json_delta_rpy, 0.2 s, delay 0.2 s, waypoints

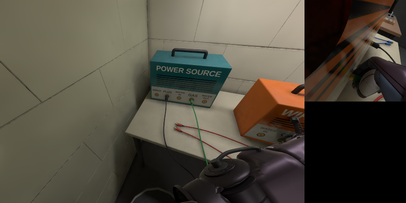R 22 -727 854, 38 -12 -92, -65 -74 -17, 0, tips 7 38 100, 19 51 106, 5 44 103, -9 36 47, -18 35 42. Base. Head -28 43. Camera 119 -42 1360, 65 -34 -68, -46 -89 0

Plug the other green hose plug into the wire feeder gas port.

{"arm": {"position": {"x": 3.3, "y": -1.6, "z": -0.5}, "rotation": {"roll": -0.5, "pitch": -0.6, "yaw": -0.1}, "thumb": {"thumb_x": 10.1, "thumb_y": 27.3, "thumb_z": -16.5}, "index": {"index_x": -4.0, "index_y": -24.9, "index_z": -11.1}, "middle": {"middle_x": -1.1, "middle_y": -13.7, "middle_z": -8.7}, "ring": {"ring_x": -0.1, "ring_y": 0.0, "ring_z": -0.1}, "little": {"little_x": 0.4, "little_y": 0.1, "little_z": -0.1}}, "base": {"forward": -0.1, "left": -0.1, "turn_left": 0.0}, "head": {"pan": 0.2, "tilt": 0.0}}
